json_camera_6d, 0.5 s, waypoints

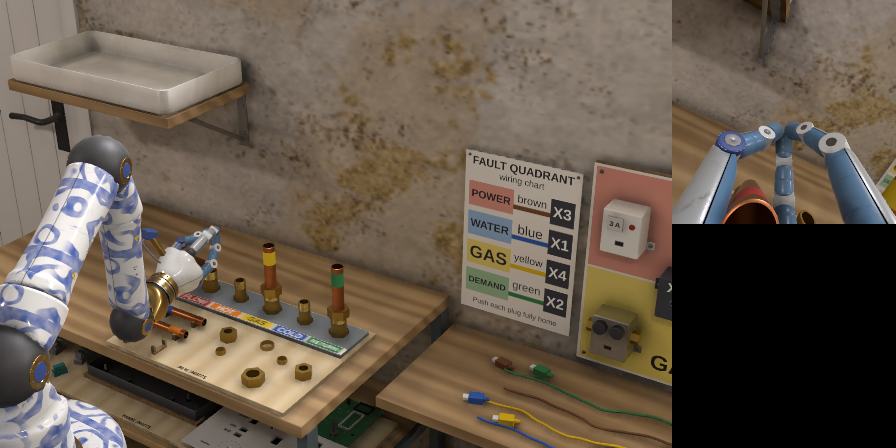R -235 23 1918, 47 -57 67, 88 24 -41, 1, tips 0 -10 147, 8 5 148, -5 3 147. Base. Camera 994, -2 -90 -44
{"arm": {"position": [-0.235, 0.023, 1.918], "rotation": [-0.073, -0.782, -0.619, 0.880, 0.241, -0.408], "gripper": 0.001, "thumb": [0.000, -0.010, 0.147], "index": [0.008, 0.005, 0.148], "middle": [-0.005, 0.003, 0.147]}, "base": [0.000, 0.000, 0.000]}

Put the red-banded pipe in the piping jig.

{"arm": {"position": [-0.219, -0.001, 1.929], "rotation": [-0.024, -0.890, -0.455, 0.877, 0.199, -0.437], "gripper": 0.000, "thumb": [0.000, -0.004, 0.145], "index": [0.001, -0.001, 0.144], "middle": [0.001, -0.001, 0.143]}, "base": [0.000, 0.000, -0.001]}
